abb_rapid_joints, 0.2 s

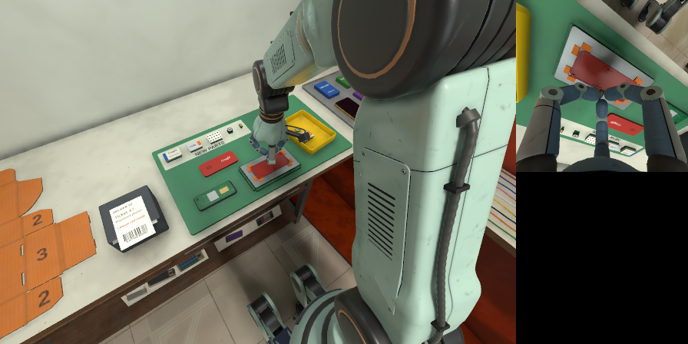R joints 13 11 112 4 46 -107, 403 -94 858, 0 0 -100, -3 100 0, 9, tips 0 -12 132, 11 6 132, -11 6 132. Torso joints 144. Base. Camera 46 171 1384, 50 -32 -81, -53 -84 0
MoveAbsJ [13.0,10.7,112.1,3.6,46.1,-107.2], vmax, fine, tool0;
g_MoveTo 9.0;
Set_thumb [0.0,-12.2,132.2];
Set_index [10.9,6.3,132.4];
Set_middle [-11.0,6.3,132.4];
Set_torso [143.7];
Set_base [0.0,0.0,0.0];

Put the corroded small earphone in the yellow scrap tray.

MoveAbsJ [18.7,13.4,108.0,4.6,47.8,-115.0], vmax, fine, tool0;
g_MoveTo 0.0;
Set_thumb [0.0,-9.5,131.1];
Set_index [7.4,4.1,130.0];
Set_middle [-7.6,4.1,130.0];
Set_base [-0.1,0.0,0.0];
